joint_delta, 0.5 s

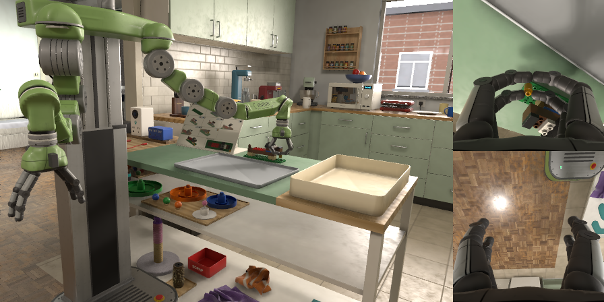R joints 36 -37 84 70 108 162 -18, 353 -393 97, 0 0 -100, 0 100 0, 126, tips 18 -74 147, 18 74 147, -18 74 147, -18 -74 147. L joints 59 52 1 46 139 123 107, 393 704 43, 2 -2 -100, -88 -48 0, 0, tips 18 13 127, 18 -2 124, -18 -13 130, -18 13 130. Torso joints 675. Base. Camera 1162 -743 407, -59 78 -21, 79 61 3

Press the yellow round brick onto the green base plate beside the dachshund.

L506536465456536430563500t500500500i500500500m500513492r500487492 B500500500
